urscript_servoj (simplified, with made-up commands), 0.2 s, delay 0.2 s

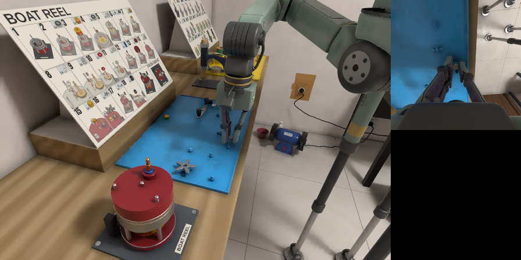R joints 74 105 -85 143 -77 80 -1, 519 -6 36, 0 0 -100, -94 35 0, 12. Torso joints 617. Camera 586 512 387, 5 -84 -55, -100 -6 1
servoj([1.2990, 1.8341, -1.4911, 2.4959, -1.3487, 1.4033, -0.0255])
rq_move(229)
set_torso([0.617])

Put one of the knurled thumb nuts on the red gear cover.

servoj([1.1805, 1.8723, -1.3152, 2.3919, -1.1784, 1.5179, -0.2863])
rq_move(255)
